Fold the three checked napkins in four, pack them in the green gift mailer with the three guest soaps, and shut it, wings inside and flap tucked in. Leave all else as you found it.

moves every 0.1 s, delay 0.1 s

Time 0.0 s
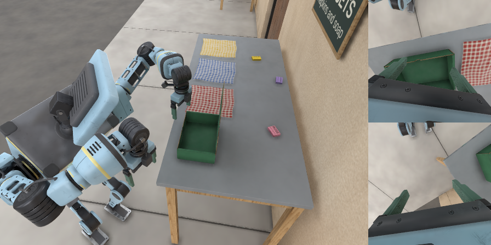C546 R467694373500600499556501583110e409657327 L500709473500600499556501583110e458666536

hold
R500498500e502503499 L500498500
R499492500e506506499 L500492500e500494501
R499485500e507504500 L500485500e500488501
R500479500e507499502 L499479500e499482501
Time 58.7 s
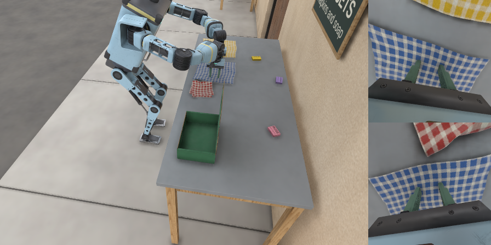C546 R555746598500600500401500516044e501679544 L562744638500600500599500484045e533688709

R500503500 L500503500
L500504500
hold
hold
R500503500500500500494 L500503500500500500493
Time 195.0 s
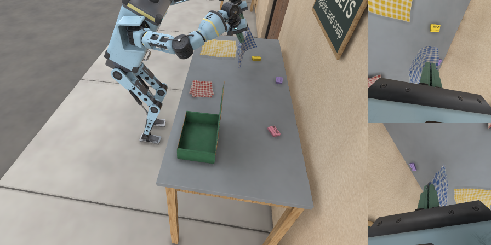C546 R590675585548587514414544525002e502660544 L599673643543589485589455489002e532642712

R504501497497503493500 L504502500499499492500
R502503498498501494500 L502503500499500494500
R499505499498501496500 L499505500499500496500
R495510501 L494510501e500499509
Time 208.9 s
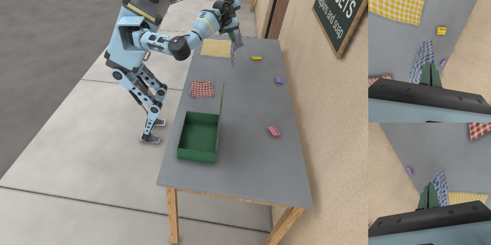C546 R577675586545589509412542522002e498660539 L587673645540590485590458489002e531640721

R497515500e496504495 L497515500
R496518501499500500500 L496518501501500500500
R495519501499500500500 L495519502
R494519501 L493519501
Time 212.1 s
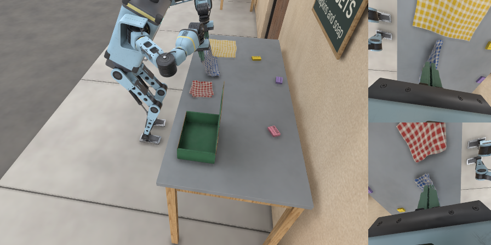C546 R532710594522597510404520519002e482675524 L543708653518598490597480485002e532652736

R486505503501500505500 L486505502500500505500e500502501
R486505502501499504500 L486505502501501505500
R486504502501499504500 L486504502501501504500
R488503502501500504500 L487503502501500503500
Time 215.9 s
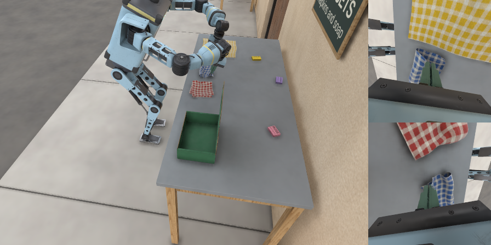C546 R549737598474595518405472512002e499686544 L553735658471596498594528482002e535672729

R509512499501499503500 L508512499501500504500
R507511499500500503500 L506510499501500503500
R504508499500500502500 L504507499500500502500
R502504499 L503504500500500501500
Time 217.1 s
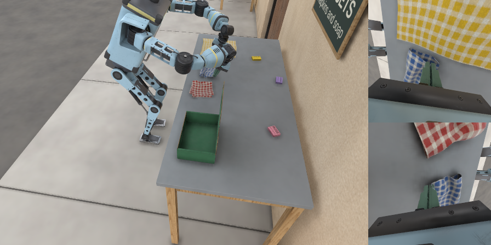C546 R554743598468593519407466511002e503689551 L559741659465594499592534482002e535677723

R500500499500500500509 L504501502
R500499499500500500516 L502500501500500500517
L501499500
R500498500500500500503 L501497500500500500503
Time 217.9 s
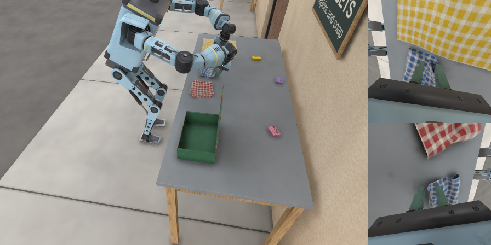C546 R555740597468593519407466511027e504687551 L561738659465594499592534482027e535675722

R504482496 L505483503
R503486496 L504486502500501500500
R502490497501500498500 L504489500499507499500
R501493497503501496500e494495488 L503492499498514497503
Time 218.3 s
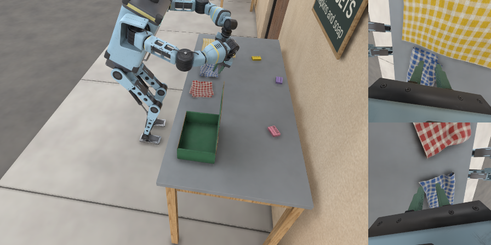C546 R557733595469593519406467511030e505684551 L563731660465594499592534480030e535672722

R499494497504502495500 L503494498497516496500
R498494498504502495504 L502494497497516497500
R499494498504501496500 L502494497497516497500e501492495
R499495498504501496500 L503495496497516496500
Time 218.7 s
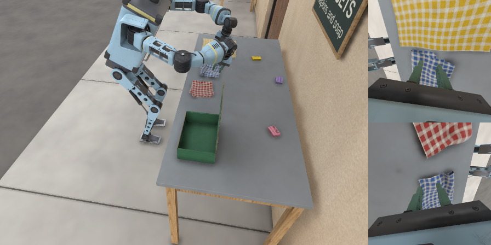C546 R556730594476594525404473512034e501683545 L564728659471596503586528457033e536670721

R497496499504501495500 L503495494497516496500
R496496498504501495500 L502495493497516496504
R496495498504501496500 L502495492498516496500
R496496499504502496504 L501496491498516497500
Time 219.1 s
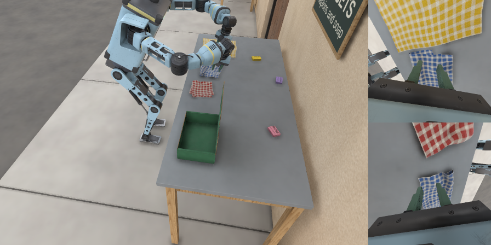C546 R555728593483594531403479511034e497683540 L566726657478597505574520436037e536668719

R496496499504502495500 L501497491497516497500
R494497498503501495500 L501497490497516496500
R493497498503501496500 L501496488497516496500
R493497499504501496500 L500496487497516497503
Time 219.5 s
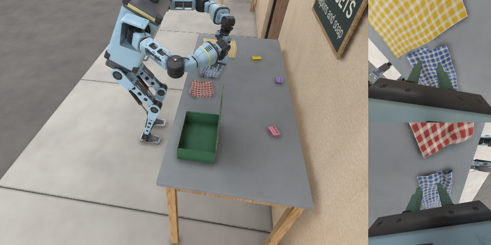C546 R553726593491593536402485513038e492684535 L566724653484599506557514419037e536667717

R493497499504502496500 L500497487497516497500
R492497499504502496503 L500498486497516496500e500495492
R490497499504501495500 L500498485497516496500
R489498499504501495500 L500498484497516496503
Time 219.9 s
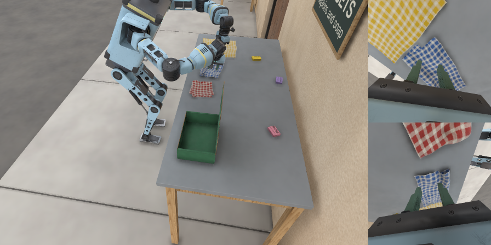C546 R549725592498591542401491514041e487685530 L566723646491599505535508407040e536665713

R489499499504501496500 L499499482497516497500
R488499499504501496503 L498499481497516497500
R487499499504501495500 L499499481497515496500
R487499500503501496500 L498499482497514496500
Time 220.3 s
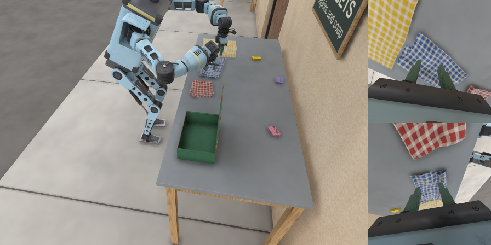C546 R544724592505588547401497516044e479686524 L566723638497600502512502401043e535665709

R492499500502501498500 L499500489498509498500
hold
hold
R500500500500500500500
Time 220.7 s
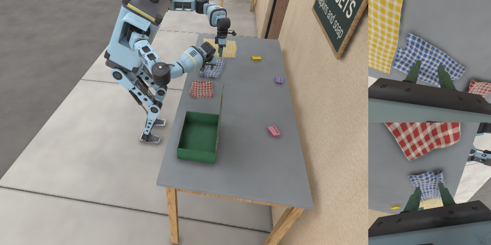C546 R541724592508587549401500517044e474687521 L565723635500600500501500400043e535666706

R500500500 L499500500
hold
L501500502500498500500
L502501503500496500500
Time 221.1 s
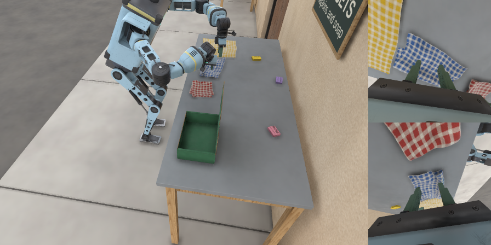C546 R541724592508587549401500517044e474687521 L565723635500600500501500400043e535666706

L502502506500492500500
L503502508500488500500e501498506
L504503510500485500500e501497507
L505504511500483500497
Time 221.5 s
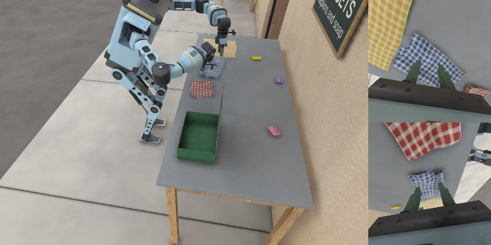C546 R541724592508587549401500517044e474687521 L566723637500600500516500401043e535665708

L505504511500482500500
L505505510500482500500
L504505509500482500500
L504506509500483500500
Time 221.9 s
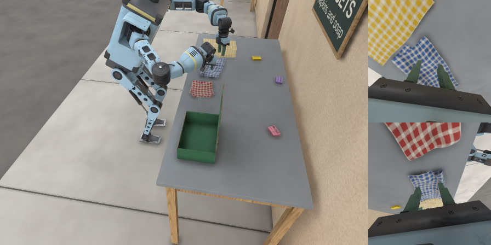C546 R541724592508587549401500517044e474687521 L569725642500600500542500409040e536666712

L504506509500483500500
L503507508501482500497
L503507507501482500500e500500504
L503507507500483500500
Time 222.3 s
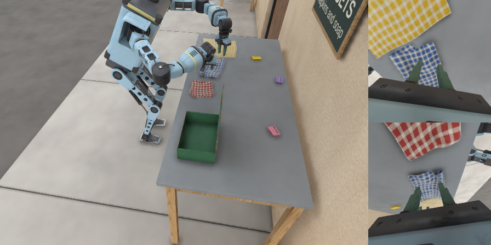C546 R541724592508587549401500517044e474687521 L570728646500600500565500424037e536668715

L503507507500483500500
L503508506500482500497
L503508505500482500500
L502508504500483500500
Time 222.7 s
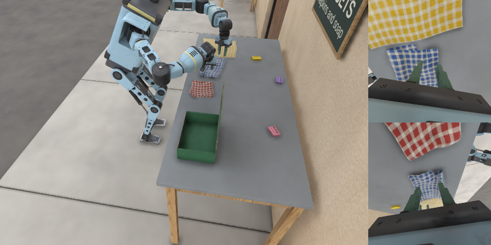C546 R541724592508587549401500517044e474687521 L571732649500600500583500445034e536669717

L501509503500483500500
L501509503500483500500
L501509502500485500500e500501500
L501509501500489500497
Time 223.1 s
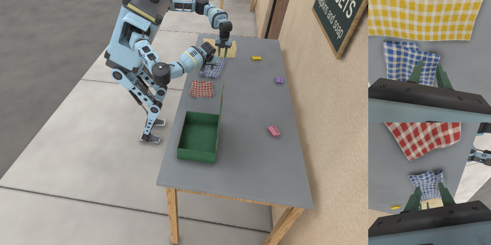C546 R541724592508587549401500517044e474687521 L572735650500600500595500468034e536671718

L500510501500494500497
L500511501500497500500
L500512501500498500500
L500512500500498500500
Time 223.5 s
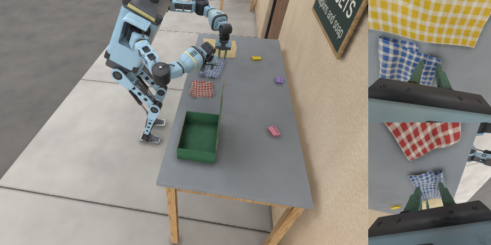C546 R541724592508587549401500517044e474687521 L572740651500600500597500477031e536673718

L501512500
L501510500500499500500
L500507500500499500500
L500504500
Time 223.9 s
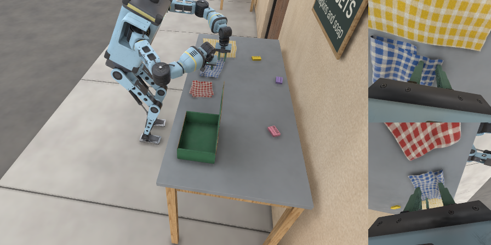C546 R541724592508587549401500517044e474687521 L573745651500600500598500479031e535676717

hold
hold
L499503500500500500495
hold
hold
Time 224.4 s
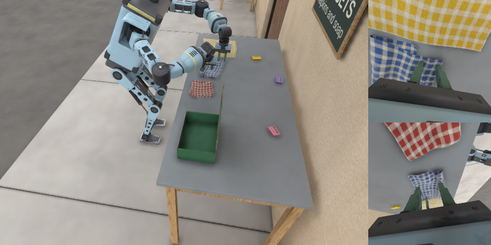C546 R541724592508587549401500517044e474687521 L572745651500600500598500480029e535676717

hold
L500503501500500500494
hold
hold
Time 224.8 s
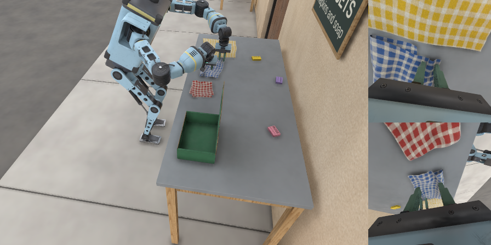C546 R541724592508587549401500517044e474687521 L572745650500600500598500480020e535676717

L500503500500500501495
hold
hold
L500503501500500500495
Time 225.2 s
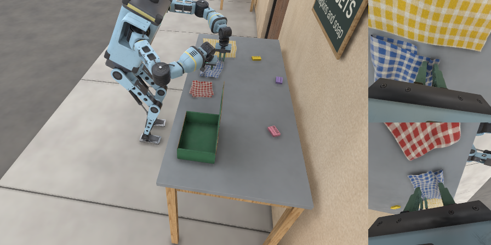C546 R541724592508587549401500517044e474687521 L572745650500600500598500480015e535676717

hold
hold
L500503501500500500497
L500503501500500500497
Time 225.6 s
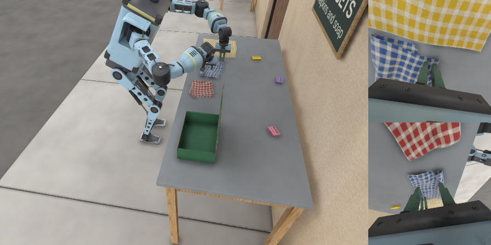C546 R541724592508587549401500517044e474687521 L572745650500600500598500480011e535676717

hold
L500503500501500500495
hold
hold
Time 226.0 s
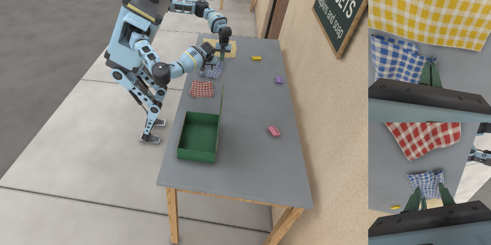C546 R541724592508587549401500517044e474687521 L573745650500600500598500480002e535676717

L499503501
hold
hold
L498501501500500501500
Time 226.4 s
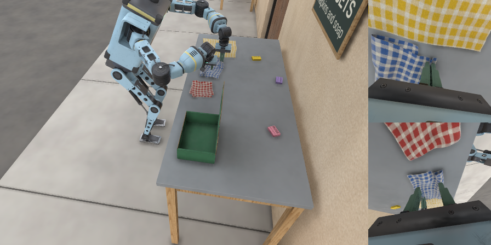C546 R541724592508587549401500517044e474687521 L573745651501600500598499480002e535676717

L497497501
L495491501
L493485501500499500500
L490483501
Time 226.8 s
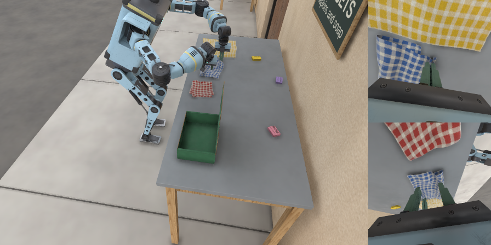C546 R541724592508587549401500517044e474687521 L571742651500600500598500481002e535675718

L489482502500499500500e500487509
L488483502500499500500e500487509
L487486502500498500500e500491508
L487489502e500494507
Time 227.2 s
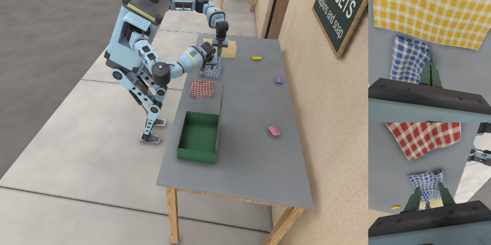C546 R541724592508587549401500517044e474687521 L566735652500600500598500482002e535670722

L486490502e499494509
L483493503500499501500e499495510
L481493504
L479494504500499500500
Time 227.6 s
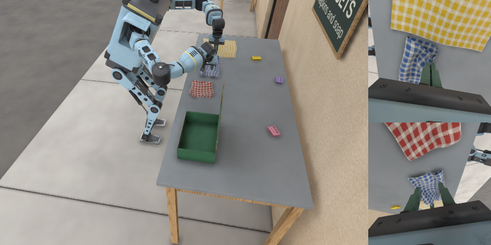C546 R541724592508587549401500517044e474687521 L559731653500600500599500484002e535668726

L479494504500499500500
L480496503500499501500
L484496503
L489497503500499500500
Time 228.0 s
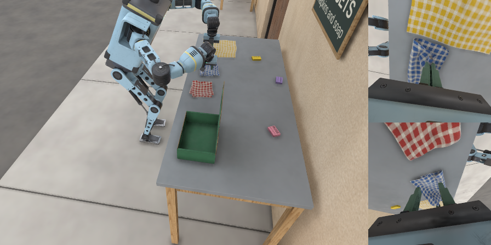C546 R541724592508587549401500517044e474687521 L550729655500600500599500485002e535666730

L493500502
L498505502500499500500
L501510503
L502514505
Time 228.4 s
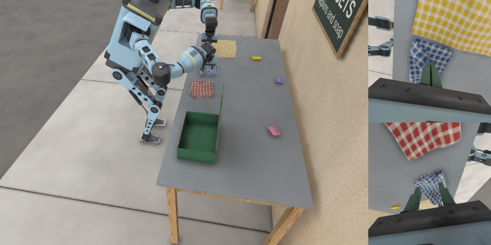C546 R541724592508587549401500517044e474687521 L547730656500600500599500487002e534666732

L503517505
L504516504e499505502
L505514502e500503499
L506512501
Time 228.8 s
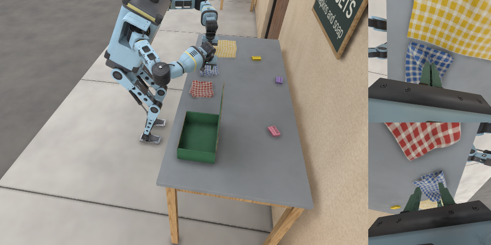C546 R541724592508587549401500517044e474687521 L549736658500600500599500487002e534670733

L507512501
L510509500
L511508500
L510507499
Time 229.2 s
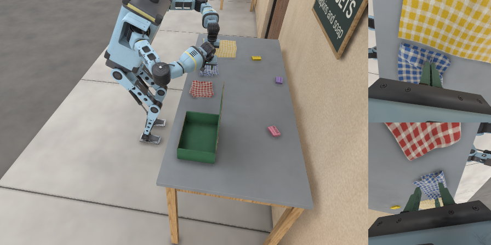C546 R541724592508587549401500517044e474687521 L553741658500600500599500487002e534672732

L509506499
L507504499
L504503499
L502503499
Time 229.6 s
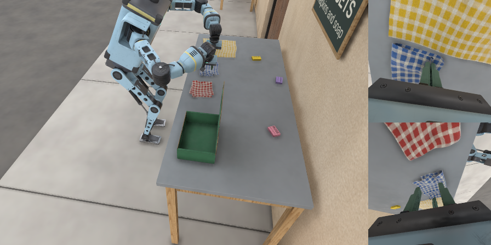C546 R541724592508587549401500517044e474687521 L556743657500600500599500487002e534673731

L501501500
hold
hold
L500500500500500500510
L500500500500500500509
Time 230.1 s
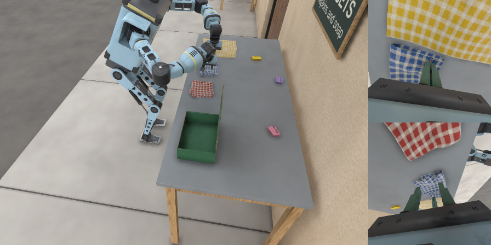C546 R541724592508587549401500517044e474687521 L557743657500600500599500487002e534674730

R500500499
hold
L500500500500500500511
R499499500
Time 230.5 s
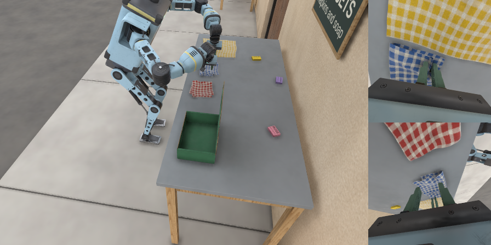C546 R541724592508587549401500517044e474687521 L557743657500600500599500487011e534674730

R499499499 L500499500500500500508
R499499498 L500496500
R499498497 L500492500500500500503
R499498497 L500487500
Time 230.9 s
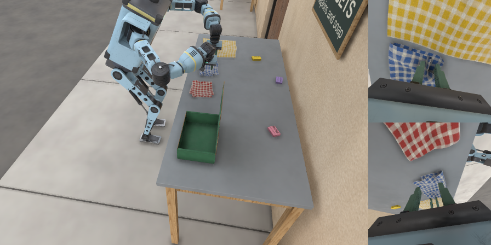C546 R541724591508587549401500517044e473687521 L557743657500600500599500487024e534673730

R499498498 L500484500500500500503
R498499498 L500485500
R498499498 L500487499500499500500
R499498498 L500490499500492500500
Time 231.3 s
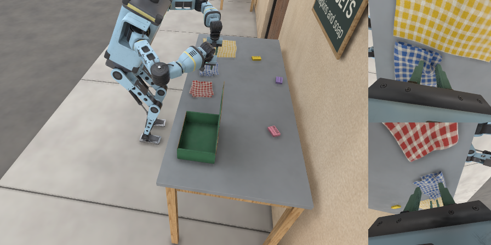C546 R540723590508587549401500517044e473686520 L556736657500600500599500487030e534671731

R499498498 L500493499500485500500e500494500
R499498498 L499496498500482500500e500494499
R499498498 L498496497500482500504
R499499498 L498495496500482500500
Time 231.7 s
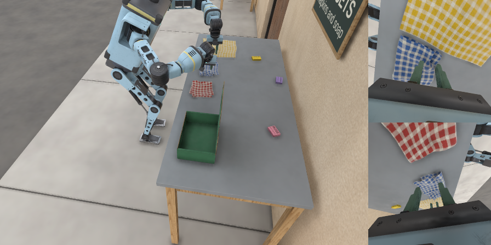C546 R540722589508587549401500517044e472686520 L556733657500600500600500506030e534668731

R499499498 L498495495500482500500
R498498497 L498496494500482500500
L498496493500482500503
R499498498 L497496492500482500500
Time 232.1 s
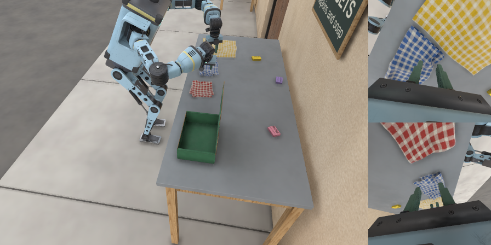C546 R539721588508587549401500517044e471685519 L555731655500600500594500533034e535668729

R499498498 L496497491500482500500e501496492
R499498498 L496497490500482500500
R499499498 L495497490500482500503
R499499498 L495498489500482501500
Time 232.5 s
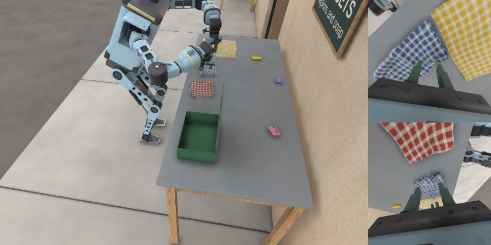C546 R539720587508587549401500517044e470685519 L554729651500600500582500558037e535666726

R499499498 L495498488500482500500
R499499497 L494498487500483500500
R498498497 L493497486500483500503
R498498498 L494498486500482500500e501496486
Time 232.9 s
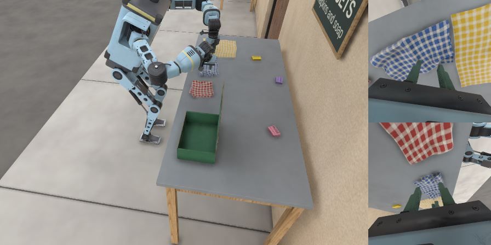C546 R539720586508587549401500517044e469684518 L551728646500600500563500578040e536667721

R499498498 L494499485500482500500
R499499498 L493499485500482500500
R499499498 L493498484500482500503
R499500499 L493499483500482500500
